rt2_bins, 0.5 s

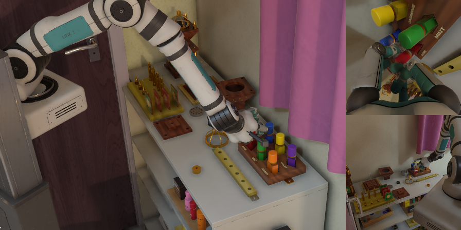R 538 -424 88, 70 15 -70, -41 89 -22, 31, tips 0 -26 147, -22 7 87, -9 -14 111, -15 22 147, -39 -13 146. Base. Camera -594 -1286 1115, 57 61 -55, 69 -72 -8

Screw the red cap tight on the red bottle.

0 128 126 127 128 129 152 202 128 128 128 128 128 128 128 128 128 128 128 128 128 128 128 128 128 128
